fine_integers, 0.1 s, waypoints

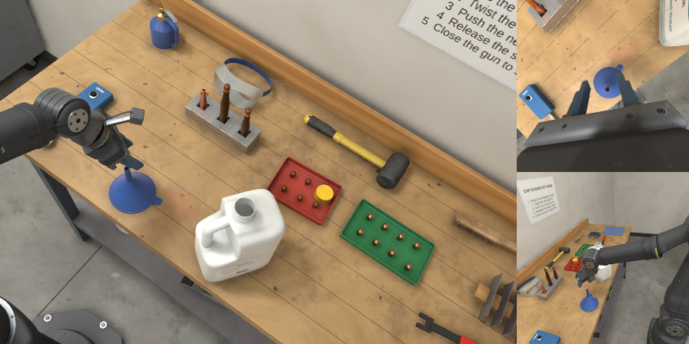R 481 -63 173, 39 -20 -90, -44 -90 1, 50. Camera 162 -475 1009, 47 17 -86, 56 -82 14
48054,-6322,17278,28809,-6653,6613,5005

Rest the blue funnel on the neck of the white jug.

46267,-5390,16380,29009,-6470,6648,5005
